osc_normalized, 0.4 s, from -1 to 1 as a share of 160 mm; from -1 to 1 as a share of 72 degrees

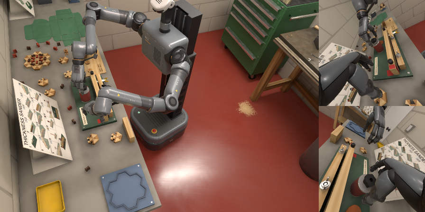R 605 -29 128, 2 1 -100, 63 77 2, 53, tips 17 -1 124, 28 93 125, 6 44 74, -13 40 66. L 640 214 155, 0 -1 -100, -17 99 -1, 76, tips 16 0 124, 28 -92 125, 6 -93 125, -17 -93 121. Base. Camera 879 949 1230, -41 -45 -80, -80 59 8

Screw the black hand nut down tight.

[0.024, -0.064, -0.005, 0.000, -0.001, 0.306, -0.09, 0.000, 0.000, 0.000, 0.000, 0.000, 0.000, 0.000, 0.000, 0.000, 0.000, 0.000, 0.000, 0.000, 0.000, 0.000, 0.000, 0.000, 0.000, -0.58, 0.000, 0.000, 0.000, 0.000, 0.000, 0.000, 0.000, 0.000, 0.000, 0.000, 0.000, 0.000, 0.000, 0.000, 0.000]
